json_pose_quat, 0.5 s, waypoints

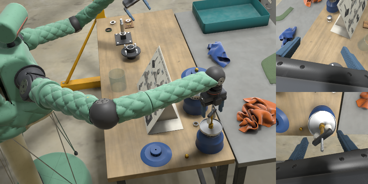R 737 -777 226, 0 0 -100, 99 -14 0, 78. L 838 29 351, 19 -72 -66, -95 3 -31, 110. Camera -63 -1667 1388, 33 68 -65, 86 -50 -8
{"right": {"position": [0.737, -0.777, 0.226], "rotation": [0.001, 0.757, 0.654, -0.002], "gripper": 0.078}, "left": {"position": [0.838, 0.029, 0.351], "rotation": [0.176, 0.590, -0.696, 0.370], "gripper": 0.110}}

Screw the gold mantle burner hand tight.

{"right": {"position": [0.737, -0.778, 0.226], "rotation": [0.001, 0.576, 0.818, -0.001]}, "left": {"rotation": [0.176, 0.589, -0.696, 0.371]}}
